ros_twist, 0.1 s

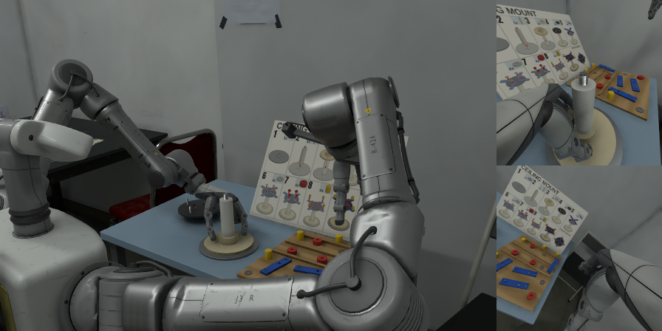R 500 -375 238, 0 0 -100, 100 0 0, 104, tips 9 -10 133, 25 112 135, 7 113 135, -11 113 131. L 561 41 35, -28 -45 -85, -86 52 0, 44, tips 12 -10 134, 16 -92 136, 7 -47 79, -11 -44 70. Base. Camera -252 -830 611, 68 66 -31, 68 -73 -5

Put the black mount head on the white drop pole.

right_twist: {linear: {x: 0.000, y: 0.000, z: 0.000}, angular: {x: 0.00, y: 0.00, z: 0.00}}
right_gripper: {position: 0.104}
right_thumb: {thumb_x: 0.000, thumb_y: 0.000, thumb_z: 0.000}
right_index: {index_x: 0.000, index_y: 0.000, index_z: 0.000}
right_middle: {middle_x: 0.000, middle_y: 0.000, middle_z: 0.000}
right_ring: {ring_x: 0.000, ring_y: 0.000, ring_z: 0.000}
left_twist: {linear: {x: 0.031, y: 0.042, z: 0.091}, angular: {x: 0.00, y: 0.00, z: 0.00}}
left_gripper: {position: 0.044}
left_thumb: {thumb_x: 0.000, thumb_y: 0.000, thumb_z: 0.000}
left_index: {index_x: 0.000, index_y: 0.000, index_z: 0.000}
left_middle: {middle_x: 0.000, middle_y: 0.001, middle_z: 0.014}
left_ring: {ring_x: 0.000, ring_y: 0.000, ring_z: 0.000}
cmd_vel: {linear: {x: 0.000, y: 0.000}, angular: {z: 0.00}}
